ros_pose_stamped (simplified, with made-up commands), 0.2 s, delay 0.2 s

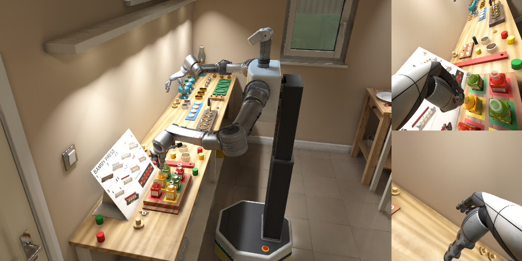R 626 -251 1149, 0 0 -100, 100 0 0, 104, tips 9 -10 133, 25 112 135, 7 113 135, -11 113 131. L 524 441 1011, 0 -1 -100, -61 79 -1, 4, tips 16 -38 134, 26 -58 135, 7 -58 135, -11 -46 60. Base. Camera 76 1668 1915, 18 -86 -48, -98 -21 0
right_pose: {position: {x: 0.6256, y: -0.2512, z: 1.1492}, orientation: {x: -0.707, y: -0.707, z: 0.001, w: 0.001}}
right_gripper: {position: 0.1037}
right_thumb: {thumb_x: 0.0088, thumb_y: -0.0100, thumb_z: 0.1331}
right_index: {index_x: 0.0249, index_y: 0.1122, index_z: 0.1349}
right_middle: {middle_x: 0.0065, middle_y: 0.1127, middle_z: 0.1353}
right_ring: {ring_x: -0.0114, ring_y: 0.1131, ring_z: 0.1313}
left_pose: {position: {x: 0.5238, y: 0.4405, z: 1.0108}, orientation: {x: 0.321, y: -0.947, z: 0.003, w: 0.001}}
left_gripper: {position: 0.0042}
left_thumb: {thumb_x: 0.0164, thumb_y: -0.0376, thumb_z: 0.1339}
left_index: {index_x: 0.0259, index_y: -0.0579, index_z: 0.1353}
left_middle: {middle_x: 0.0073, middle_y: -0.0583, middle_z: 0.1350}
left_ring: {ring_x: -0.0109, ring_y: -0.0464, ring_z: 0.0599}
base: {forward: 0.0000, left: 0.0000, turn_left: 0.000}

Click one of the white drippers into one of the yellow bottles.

right_pose: {position: {x: 0.6255, y: -0.2512, z: 1.1492}, orientation: {x: -0.707, y: -0.707, z: 0.001, w: 0.001}}
left_pose: {position: {x: 0.5258, y: 0.4394, z: 0.9958}, orientation: {x: 0.321, y: -0.947, z: 0.002, w: 0.000}}
left_gripper: {position: 0.0000}
left_thumb: {thumb_x: 0.0155, thumb_y: -0.0470, thumb_z: 0.1310}
left_index: {index_x: 0.0243, index_y: -0.0519, index_z: 0.1332}
left_middle: {middle_x: 0.0069, middle_y: -0.0542, middle_z: 0.1330}
left_ring: {ring_x: -0.0108, ring_y: -0.0463, ring_z: 0.0602}
